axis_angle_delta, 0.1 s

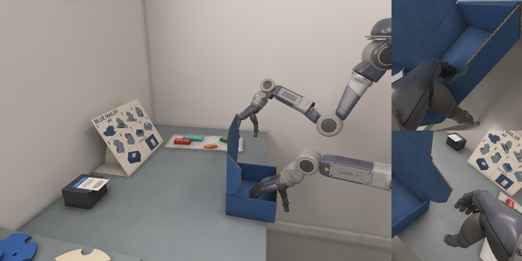R 541 -218 970, -11 24 -97, 95 31 -3, 62, tips 15 8 125, 21 86 126, 4 85 125, -13 86 121, -27 89 109. L 431 62 818, -1 -1 -100, -95 32 1, 96, tips 15 12 123, 21 -106 124, 4 -106 125, -13 -106 121, -28 -105 102. Base. Camera 482 865 1388, 25 -90 -35, -97 -26 -3

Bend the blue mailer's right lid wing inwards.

right position: 1.0 2.7 -2.1; rotation: -0.41 -0.58 0.71 0.9; gripper: 6.3; thumb: 0.0 0.0 0.0; index: 0.0 0.1 0.0; middle: 0.0 0.0 0.0; ring: 0.0 0.0 0.0; little: 0.0 -0.1 0.0
left position: -0.4 0.1 -1.0; rotation: 0.18 0.98 -0.02 2.8; thumb: 0.0 0.0 0.0; index: 0.0 0.0 0.1; middle: 0.0 -0.1 0.1; ring: 0.0 0.0 0.0; little: 0.0 0.0 0.0
base: 0.0 0.0 0.0
